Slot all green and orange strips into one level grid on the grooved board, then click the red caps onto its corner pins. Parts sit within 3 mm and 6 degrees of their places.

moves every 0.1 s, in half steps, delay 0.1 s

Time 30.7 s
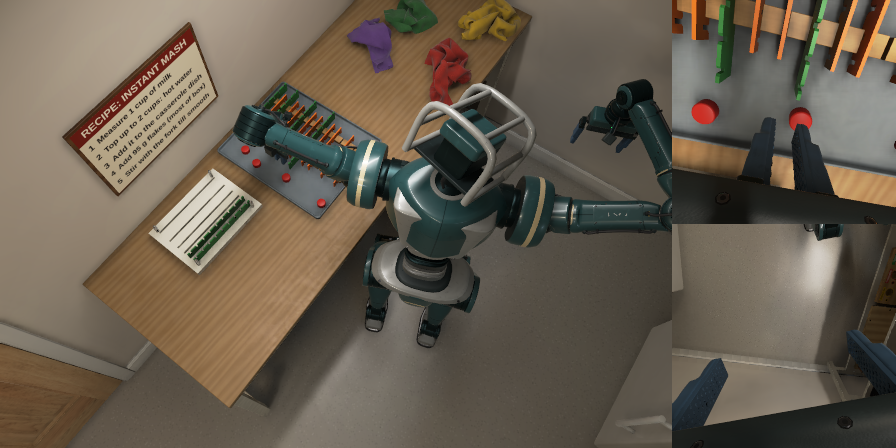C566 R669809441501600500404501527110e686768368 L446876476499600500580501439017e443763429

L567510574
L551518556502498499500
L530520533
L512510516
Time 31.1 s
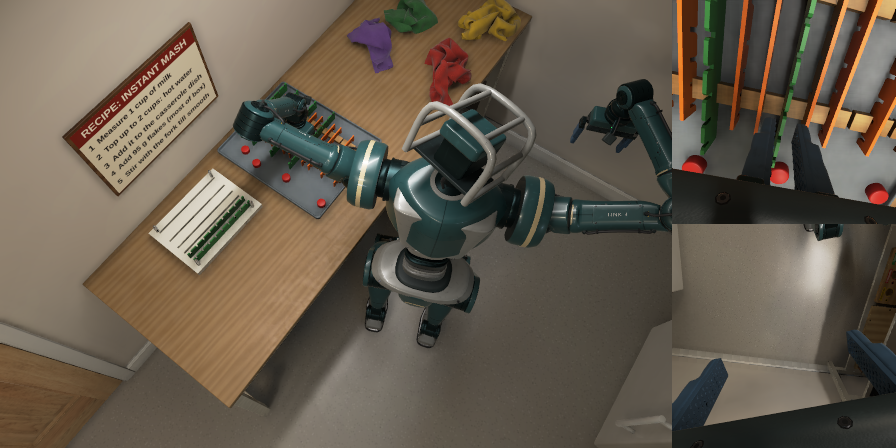C566 R669809441501600500404501527110e686768368 L460878491500600500580500440017e440773439

hold
hold
hold
L502522499
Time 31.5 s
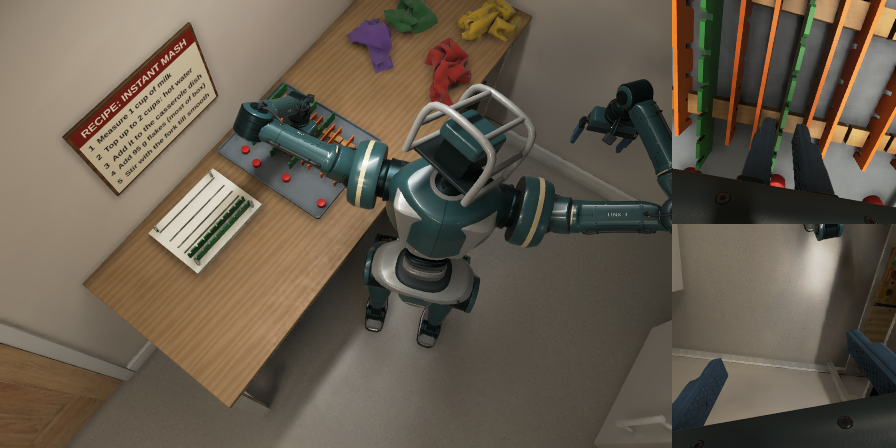C566 R669809440501600500404501527110e686768368 L461880493500600501580501440017e440776440

L501544497
L499548498
L500538500
L500522500
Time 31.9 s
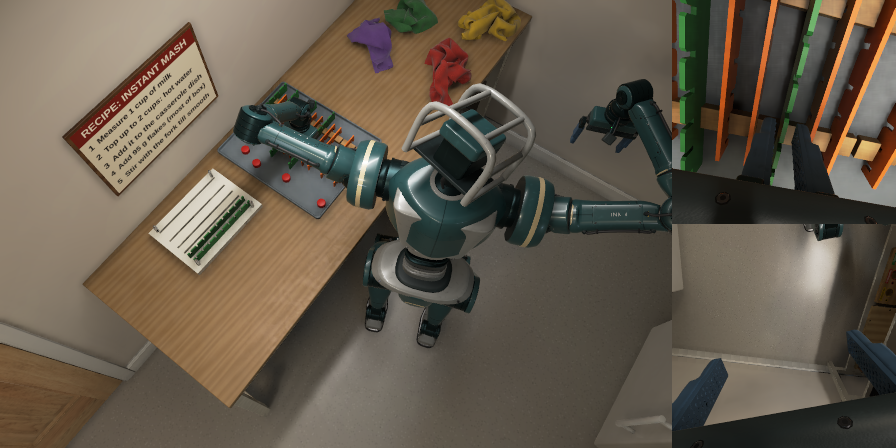C566 R669809441501600500404501527110e686768368 L461888493500600501580500440017e438781442

L502508499
hold
L500500500500500500483
hold
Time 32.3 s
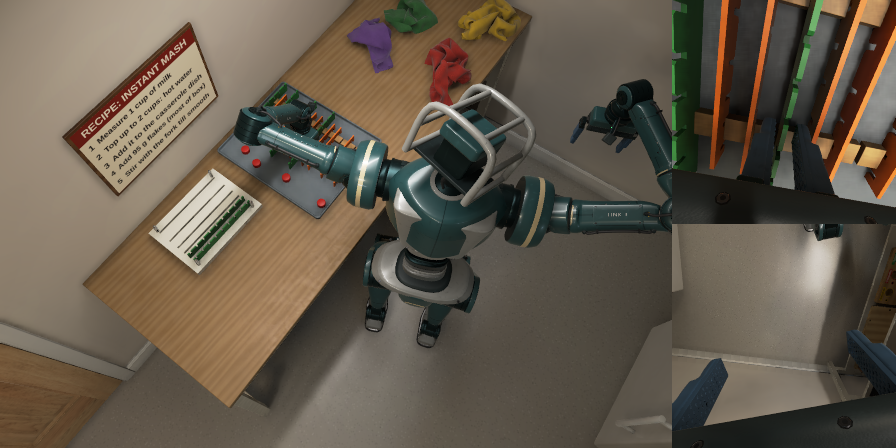C566 R669809440501600500404501527110e686768368 L462890493500600501580500440016e438784443

hold
hold
L500494500
L500470500
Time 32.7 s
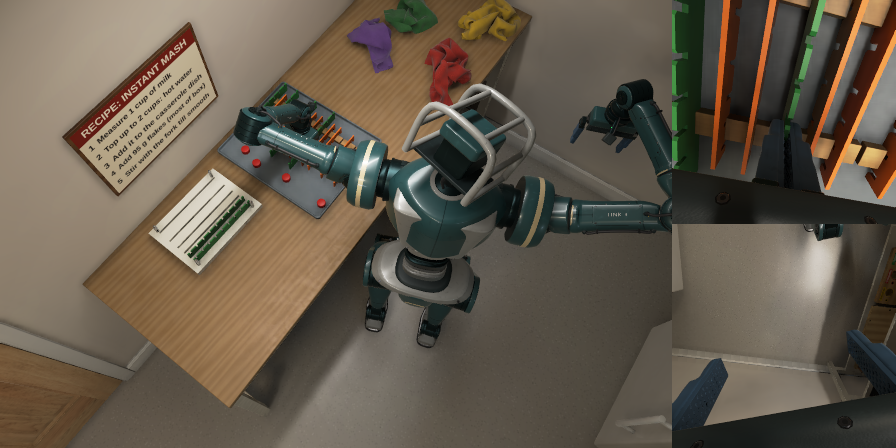C566 R669809440501600500404501527110e686768368 L461890493500600501580501440003e438784443

L499442498
L489420490
L475414475
L452438452
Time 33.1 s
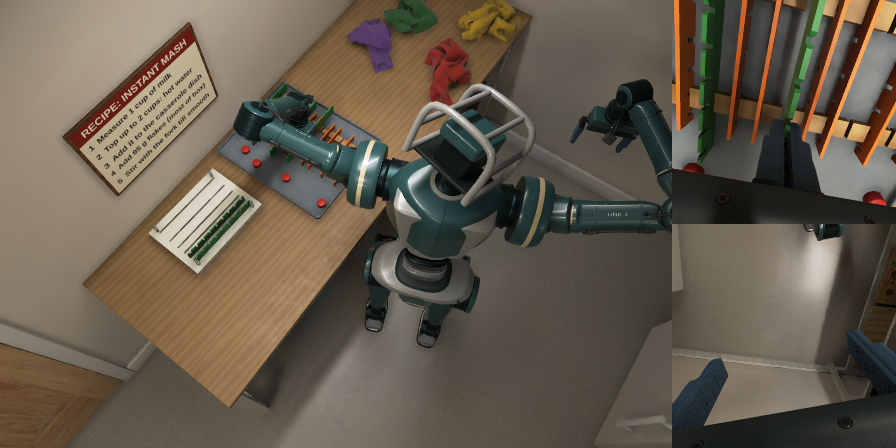C566 R669809441501600500404501527110e686768368 L460876491500600501580501440003e440774439

L431470434
L420490425
L419498423
L421500422
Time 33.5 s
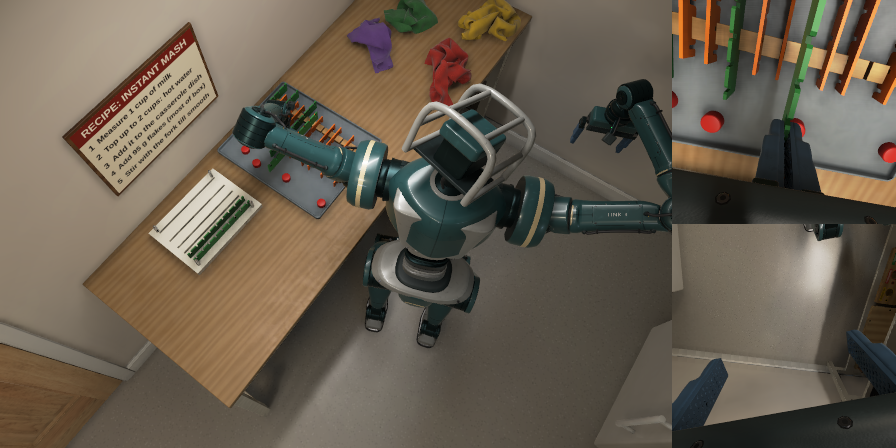C566 R669809440501600500404501527110e686768368 L443870475500600501580501440003e444760423

L420500420498502501500
L418498421
L419498423
L421500422
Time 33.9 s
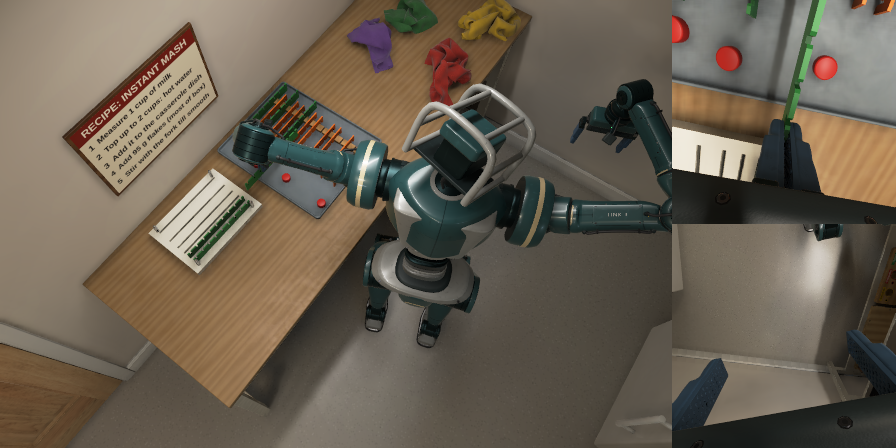C566 R669809440501600500404501527110e686768368 L428870460500600501580501440003e445759414

L421500422500502500500
L418498421
L418498421
L419498423
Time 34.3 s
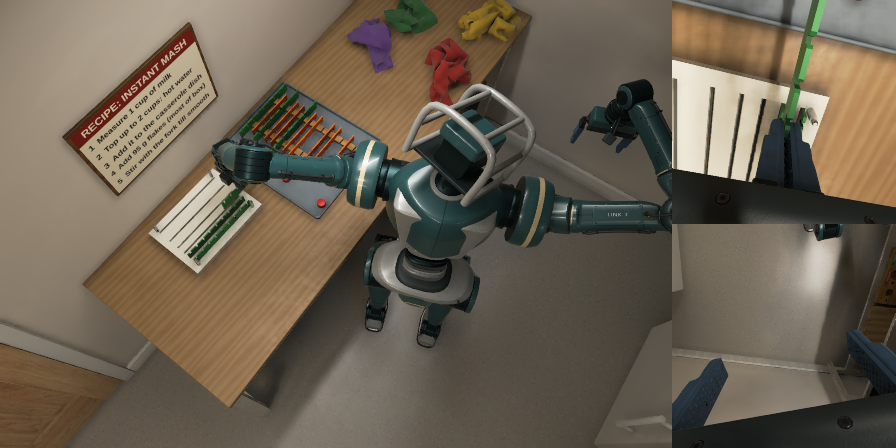C566 R669809440501600500404501527110e686768368 L410870443500600501579501439003e444763402

L419498423
L419500423
L420500425498502501500
L423506425
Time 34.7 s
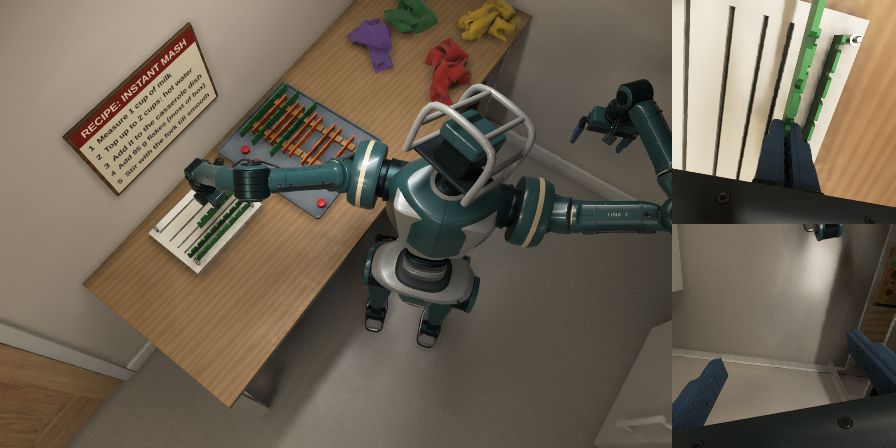C566 R669809440501600500404501527110e686768368 L392870426500600501579501439003e443769393

L428514429
L449528452
L474538476
L491528494
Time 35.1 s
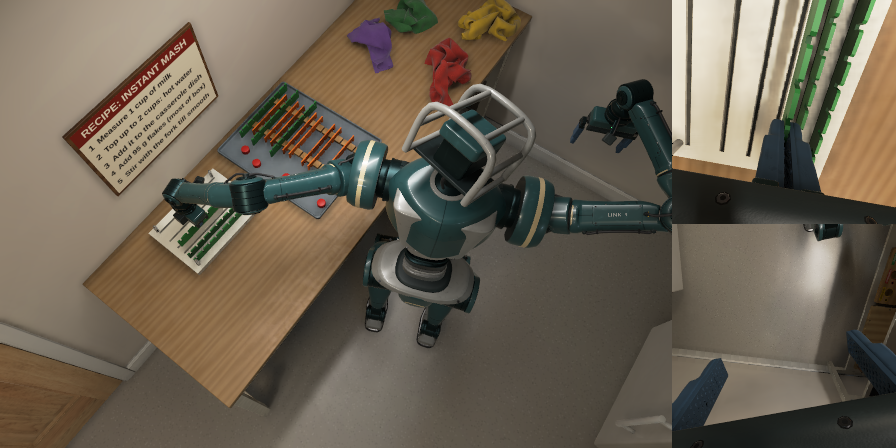C566 R669809440501600500404501527110e686768368 L380875413500600501579500438003e440780390

hold
hold
hold
L498516501503500498500
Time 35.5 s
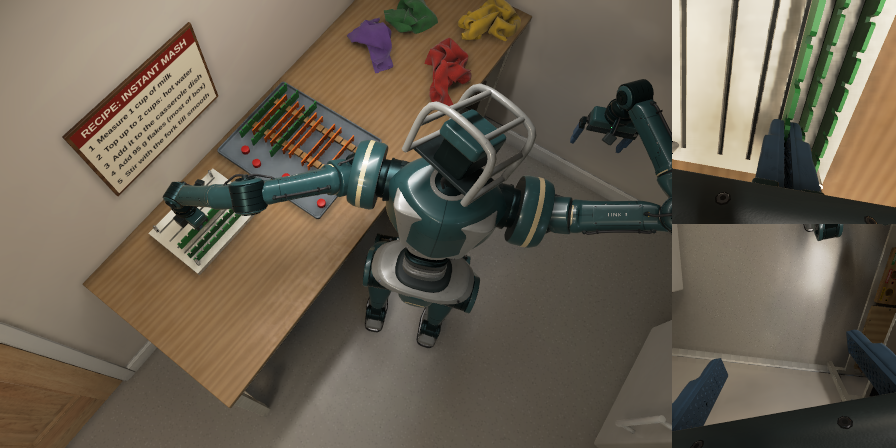C566 R669809440501600500404501527110e686768368 L379877413500600500579500438003e439782391

L498530501507500496500
L501534502
L501528502502500499500
L501520502
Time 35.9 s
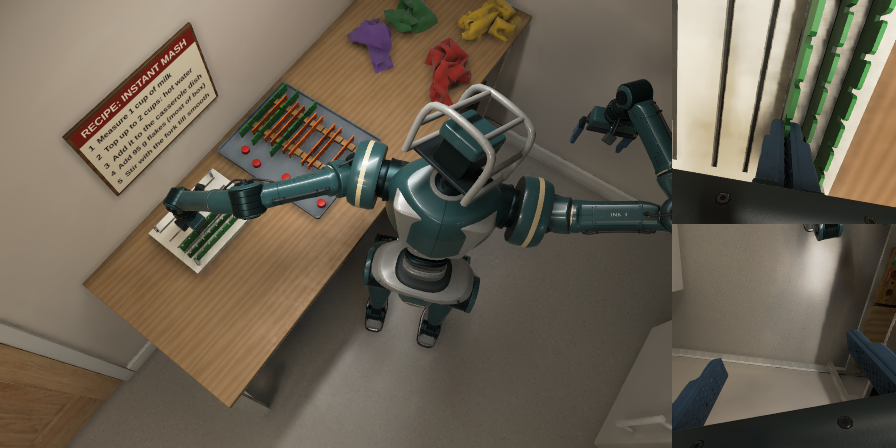C566 R669809440501600500404501527110e686768368 L379883413502600503579501438003e438787390

L500512500
L499510498
L498508497
L498506497
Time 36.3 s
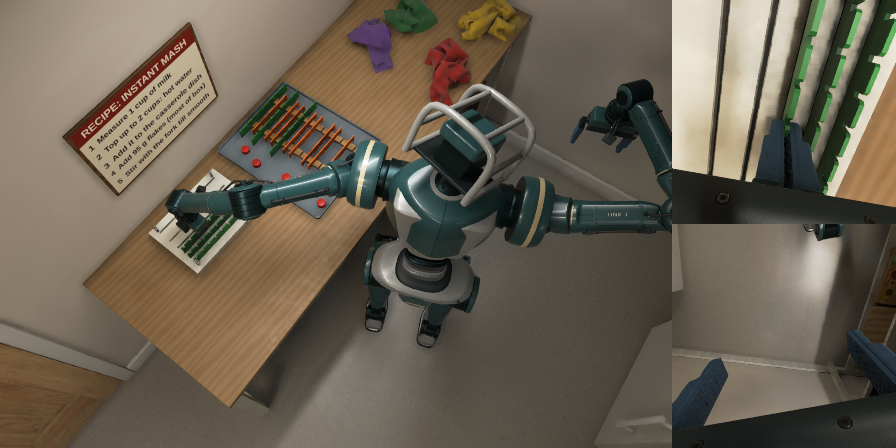C566 R669809440501600500404501527110e686768368 L379886413502600503579501438003e437789391

L498504497
L499504498498500501500
L499506498497500502500
L500508500498500504500
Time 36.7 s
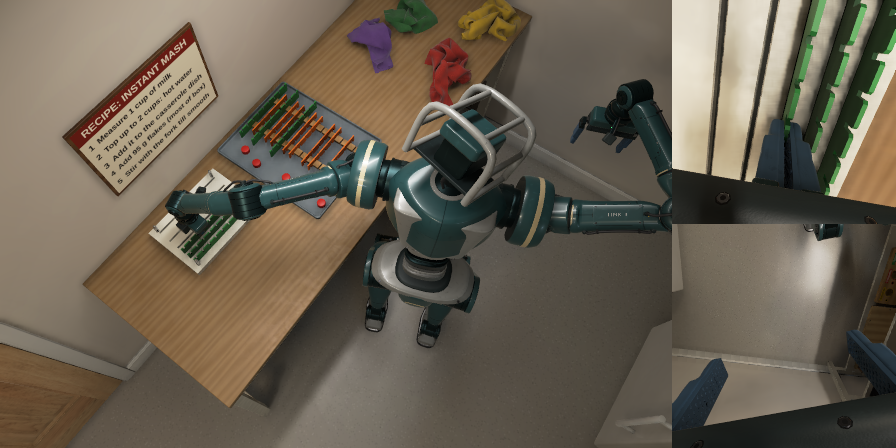C566 R669809440501600500404501527110e686768368 L379887413501600503579501438003e437790391

L500508500498500504500
L500506500
hold
hold
